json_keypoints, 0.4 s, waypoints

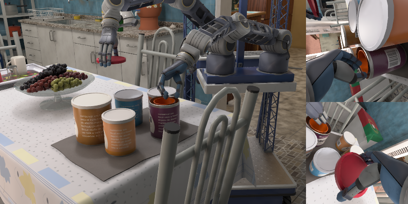R 667 -623 229, 0 1 -100, 99 -17 0, 81, tips 13 -18 100, 18 96 100, 3 92 104, -10 91 102. L 808 -418 140, 65 3 -76, -6 100 -1, 20, tips 12 -23 104, 18 -56 105, 3 -56 105, -10 -57 102. Camera 1828 -471 493, -94 -1 -35, 0 100 -3
{"right": {"points": [666.4, -623.3, 349.0, 617.2, -614.2, 228.9, 716.3, -631.1, 229.1], "thumb": [12.9, -18.1, 99.5], "index": [17.8, 96.0, 99.8], "middle": [3.4, 91.8, 104.1], "ring": [-10.2, 90.5, 101.7]}, "left": {"points": [730.8, -421.3, 231.3, 807.1, -398.3, 139.3, 809.4, -438.1, 139.9], "thumb": [12.4, -23.3, 104.1], "index": [17.7, -55.7, 105.0], "middle": [3.2, -55.9, 105.1], "ring": [-10.1, -56.6, 102.4]}}

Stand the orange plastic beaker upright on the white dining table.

{"right": {"points": [666.4, -623.1, 349.1, 617.2, -614.1, 229.0, 716.3, -630.9, 229.2], "thumb": [9.6, -10.8, 101.6], "index": [17.4, 88.3, 102.8], "middle": [3.9, 85.4, 105.2], "ring": [-9.2, 85.4, 103.1]}, "left": {"points": [730.6, -422.4, 219.9, 806.4, -399.2, 127.7, 808.7, -439.0, 128.2], "thumb": [12.8, -22.5, 104.3], "index": [17.7, -55.2, 104.7], "middle": [3.3, -56.0, 105.1], "ring": [-10.1, -56.5, 102.4]}}
